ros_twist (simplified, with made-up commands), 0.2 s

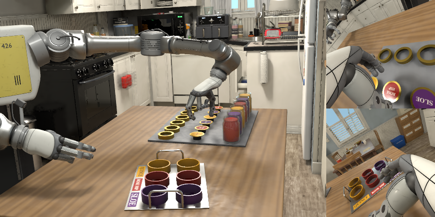R 623 99 118, -13 87 -47, 99 14 0, 75, tips 11 6 134, 26 96 135, 6 97 135, -11 44 71. L 480 636 79, 0 -2 -100, 15 99 -2, 63, tips 12 -11 134, 26 -90 135, 6 -90 135, -11 -44 71. Base. Camera 1614 -246 484, -82 51 -25, 54 84 -6

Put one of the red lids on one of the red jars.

right_twist: {linear: {x: 0.000, y: 0.000, z: 0.000}, angular: {x: 0.00, y: 0.00, z: 0.00}}
right_gripper: {position: 0.075}
right_thumb: {thumb_x: 0.000, thumb_y: 0.000, thumb_z: 0.000}
right_index: {index_x: 0.000, index_y: 0.000, index_z: 0.000}
right_middle: {middle_x: 0.000, middle_y: 0.000, middle_z: 0.000}
right_ring: {ring_x: 0.000, ring_y: 0.000, ring_z: 0.000}
left_twist: {linear: {x: 0.004, y: -0.005, z: -0.054}, angular: {x: 0.00, y: 0.00, z: 0.00}}
left_gripper: {position: 0.063}
left_thumb: {thumb_x: 0.000, thumb_y: 0.000, thumb_z: 0.000}
left_index: {index_x: 0.000, index_y: 0.000, index_z: 0.000}
left_middle: {middle_x: 0.000, middle_y: 0.000, middle_z: 0.000}
left_ring: {ring_x: 0.000, ring_y: 0.000, ring_z: 0.000}
cmd_vel: {linear: {x: 0.000, y: 0.000}, angular: {z: 0.00}}
